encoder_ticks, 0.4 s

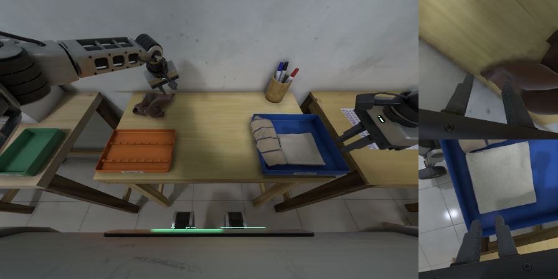R joints 111 96 -112 125 90 -84 -60, 316 -375 120, 7 9 -99, 100 -1 7, 20. L joints 86 26 -102 64 -102 60 -110, 636 175 60, 38 -1 -93, -41 90 -17, 42. Torso joints 336. Base. Head 0 56. Camera 111 0 447, 56 0 -83, 0 -100 0
3308,3136,772,3474,3070,1091,1368,20,3031,2342,892,2778,883,2729,798,42,336,0,0,2048,2047,2687

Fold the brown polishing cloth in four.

3308,3136,772,3474,3070,1091,1369,20,3014,2318,881,2727,887,2702,601,42,336,0,0,2048,2046,2685
